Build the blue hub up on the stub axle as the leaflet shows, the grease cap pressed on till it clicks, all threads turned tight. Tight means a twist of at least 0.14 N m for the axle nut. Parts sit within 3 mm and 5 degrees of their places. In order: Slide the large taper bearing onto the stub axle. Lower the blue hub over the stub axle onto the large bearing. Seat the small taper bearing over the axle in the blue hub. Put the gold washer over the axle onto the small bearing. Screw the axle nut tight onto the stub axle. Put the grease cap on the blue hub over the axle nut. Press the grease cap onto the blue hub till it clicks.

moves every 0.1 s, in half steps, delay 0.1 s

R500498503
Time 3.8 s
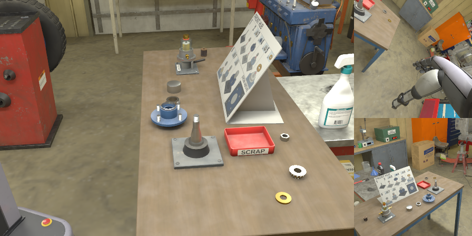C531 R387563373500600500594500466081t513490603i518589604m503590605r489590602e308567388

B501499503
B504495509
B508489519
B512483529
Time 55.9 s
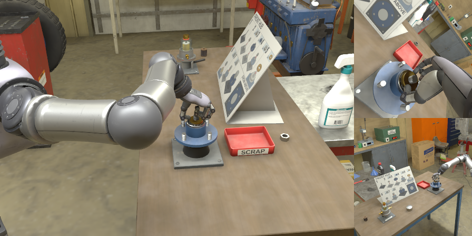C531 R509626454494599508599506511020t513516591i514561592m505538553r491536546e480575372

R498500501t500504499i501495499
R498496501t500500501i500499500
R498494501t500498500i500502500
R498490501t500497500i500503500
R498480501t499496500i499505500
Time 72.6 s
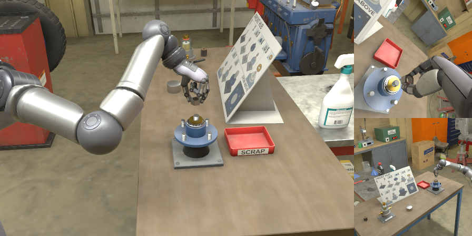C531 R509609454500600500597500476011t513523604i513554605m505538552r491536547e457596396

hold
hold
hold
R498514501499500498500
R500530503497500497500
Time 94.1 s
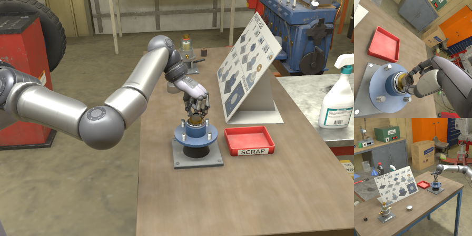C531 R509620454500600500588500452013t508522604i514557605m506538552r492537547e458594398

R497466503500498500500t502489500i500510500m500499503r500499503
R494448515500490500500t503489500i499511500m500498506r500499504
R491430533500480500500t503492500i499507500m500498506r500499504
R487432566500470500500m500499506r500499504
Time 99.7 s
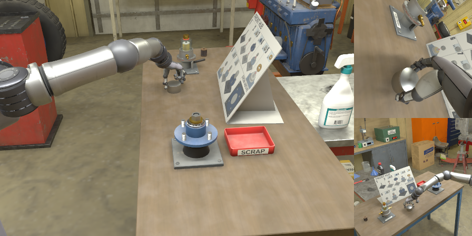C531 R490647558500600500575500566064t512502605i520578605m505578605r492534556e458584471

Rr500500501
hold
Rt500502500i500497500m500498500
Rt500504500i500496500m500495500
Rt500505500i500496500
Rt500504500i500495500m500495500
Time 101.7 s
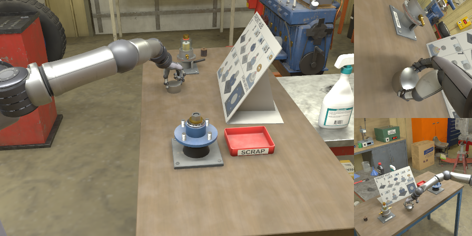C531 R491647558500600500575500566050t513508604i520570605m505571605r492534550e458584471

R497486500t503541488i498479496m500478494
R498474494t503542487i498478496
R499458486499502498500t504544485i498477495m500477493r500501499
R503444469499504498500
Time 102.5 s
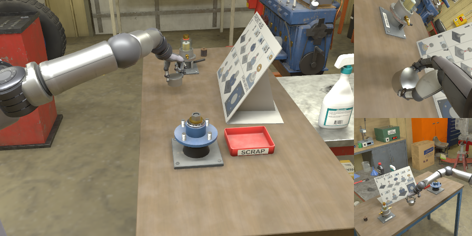C531 R492634548500600500578500562048t513509605i520569605m506570605r492536547e462577462

R518438381500514500500e524484384
R517442379498514501500
R519446378498514501500
R520448377498514501500
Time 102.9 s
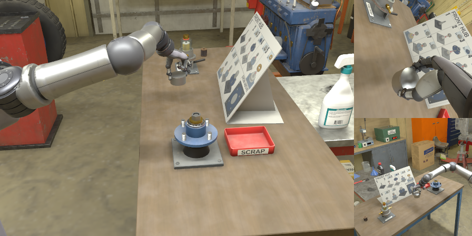C531 R496624529500600500583500555048t513509605i520569605m506570605r492536547e466573443

R522452376500514500500
R520454374500514500500
R520458374498514501500
R520460374497514500500
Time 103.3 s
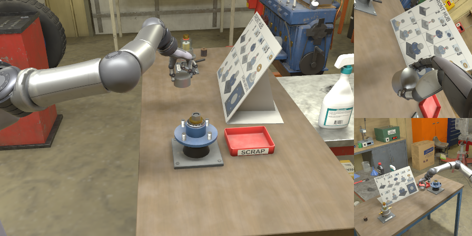C531 R500616508500600501588499548048t513509605i520569605m506570605r492536547e466575423

R520460374497514500500
R521464371499514498500
R521466371500516500500
R522472370498516501500
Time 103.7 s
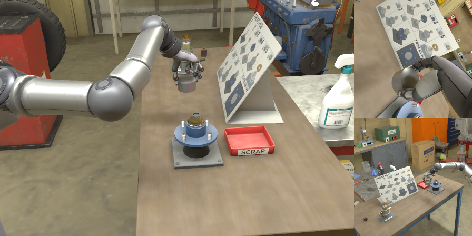C531 R503610486501600500591499541048t513509605i520569605m506570605r492536547e462583407

R522476370498514501500
R523484374497514500500
R519494388497512500500
R516506409497510500500
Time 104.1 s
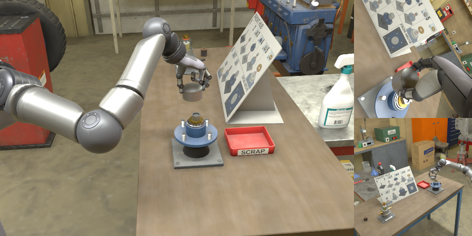C531 R507607465500600500594499533048t513509605i520569605m506570605r492536547e457595396

R510516440498508501500
R505520465
R501514486500504500500
hold
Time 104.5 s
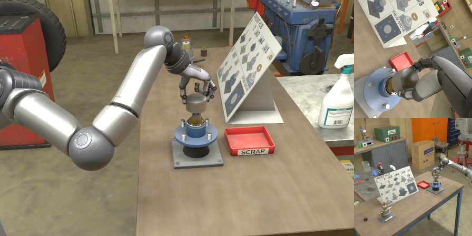C531 R509609454500600500596500529048t513509605i520569605m506570605r492536547e453603392

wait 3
R498498501
Rt505543485
R500500503
hold
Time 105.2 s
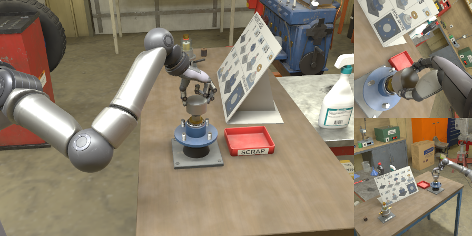C531 R509610454500600500596500529048t513509605i520569605m506570605r492536547e452604391

hold
hold
R497510503499500498500
R494524502
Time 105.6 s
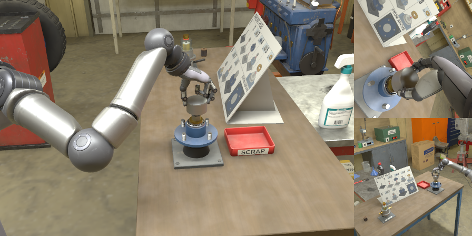C531 R509610454500600500596500529048t514509605i520569605m506570605r492536547e452604391

R494536502497500500500
R496538501
R498536501
R498532501
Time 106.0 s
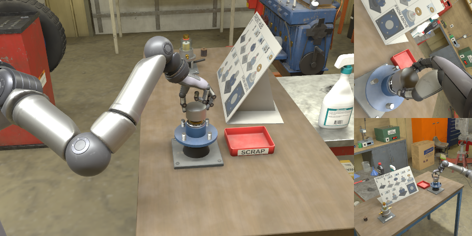C531 R509616454500600499596500528048t514509605i520569605m506570605r492536547e451605390

R498526501
R498520501
R498516501
R498514501
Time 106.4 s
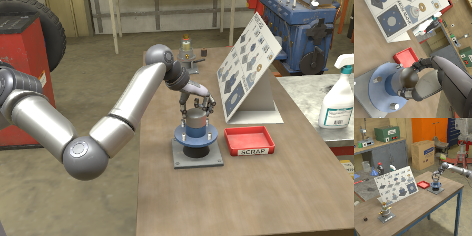C531 R509620454500600499596500529048t514509605i520569605m506570605r492536547e450607389

R498516501
hold
R498508501
R500498500
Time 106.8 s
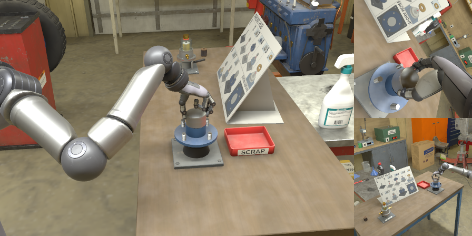C531 R509621454501600499596499529048t514509605i520569605m506570605r492536547e449608389

R500496500
hold
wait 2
R498496501t501523496i499488499m499488498
R498494501t500499500i500499500m500499500
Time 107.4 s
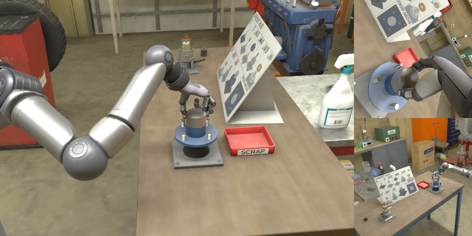C531 R509620454500600499596500529048t514509605i520569605m506570605r492536547e450607389

R498490501502500499500t500499500i500502500m500501500
R498486501t500498500i500503500m501503500
R498470501t500498500i500504500m500504500
R498458501t500492499i500507500m500508500r500499502
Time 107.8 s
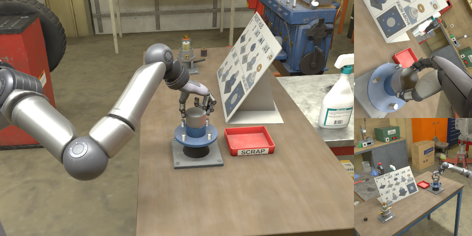C531 R509619454501600499596500529054t514505604i520572605m506573605r492536547e450607389

R500462500t499494500i500507500m500507500r500499504
R498478501t499497500i500503500m500503500r500498505
R497492500t499501500i499499500m500498500r500499505
Rr500499504
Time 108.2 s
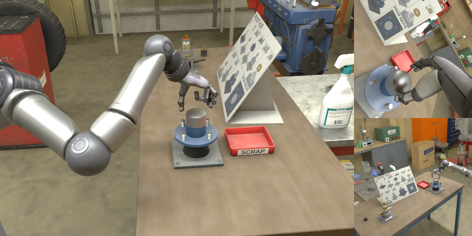C531 R509614454501600500596499529067t513499604i520578605m506579605r492534552e451605390

Rt499502500
hold
Rt500509500i500491500m500492500r500500501
Rt500513500i500487500m500488500
Rt500512500i500488500m500488500
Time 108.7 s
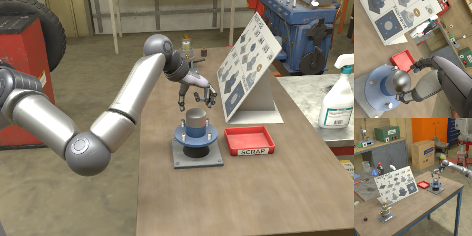C531 R509614454501600500596499529059t513503604i520575605m506575605r492534555e451605390

Rt500511500i500488500m500488500
Rt500510500i500488500m500488500
Rt500510500i500489500m500488500
Rt500510500i500495500m500494500
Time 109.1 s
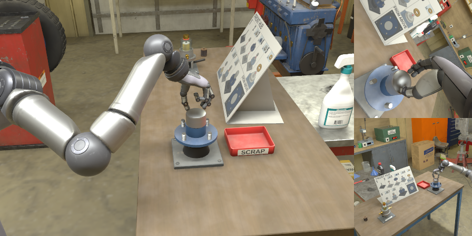C531 R509614454501600500596499529029t513517604i520559605m506559606r492534555e451605390

Rt500502499i500498499m499498499
Rt501514496i499491498m499492497r500500498
Rt500501500i500499500m500498500r499500500
Rt501513496i499494498m500493497r500500499
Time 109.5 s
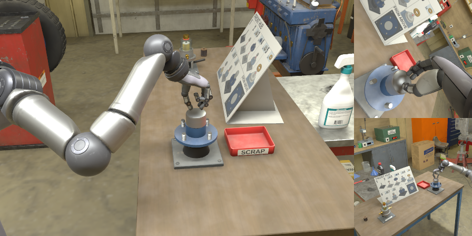C531 R509614454501600500596499529013t513526604i520551605m505552605r492534555e451605390

Rt499496502i501503501m500503501r500500501
R498504501
R498512501m500504502
R498520501t500497501
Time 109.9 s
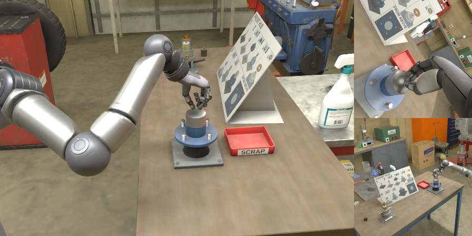C531 R509614454501600500596499529008t513530604i520550605m505550604r492534555e451605390

R498524501
R498524501
R498526501
R501530502
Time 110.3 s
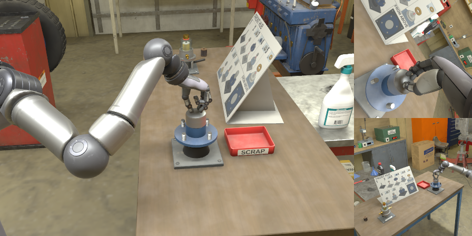C531 R509616454501600500596499529012t512527604i520551605m505552605r492534555e450606390

hold
hold
R503528503498500504500
hold
